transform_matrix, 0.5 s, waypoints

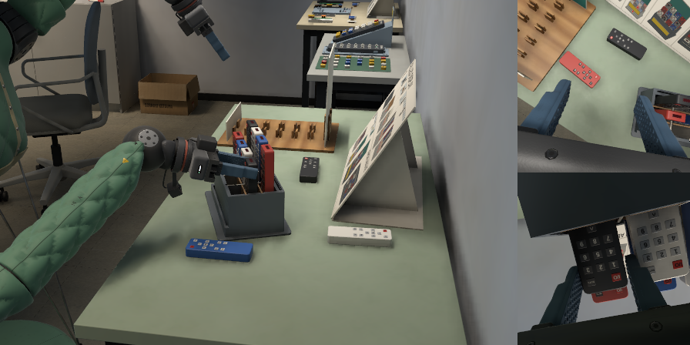R 775 -160 140, 92 30 -26, -31 95 0, 45. L 667 151 305, 52 19 -83, 32 -95 -1, 68. Base. Camera 937 -1290 617, -11 91 -39, 99 12 0
right matrix: -0.253 -0.310 0.917 0.775 -0.080 0.951 0.300 -0.160 -0.964 0.002 -0.265 0.140; gripper: 0.045
left matrix: 0.789 0.324 0.521 0.667 0.263 -0.946 0.190 0.151 0.555 -0.013 -0.832 0.305; gripper: 0.068
base: 0.000 0.000 0.000

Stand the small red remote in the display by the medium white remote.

right matrix: -0.392 -0.308 0.867 0.783 -0.119 0.951 0.284 -0.184 -0.912 0.008 -0.410 0.216
left matrix: 0.772 0.404 0.492 0.674 0.344 -0.915 0.212 0.153 0.535 0.005 -0.845 0.289
base: 0.000 -0.001 0.000
